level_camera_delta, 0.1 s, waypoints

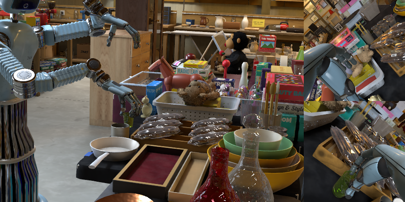R -84 486 1919, 0 100 0, 97 0 -25, 37, tips 16 64 127, 25 118 128, 6 117 127, -11 113 122, -28 115 106. L -129 218 2156, 0 100 0, -97 0 25, 108, tips 16 -23 126, 25 -155 127, 6 -155 127, -11 -156 122, -28 -156 103. Camera 1315, 1 22 98, 100 -4 0

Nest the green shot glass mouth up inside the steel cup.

R490440450500500500484t501508498i499491499m500494499r500496500l500496500 L500500500
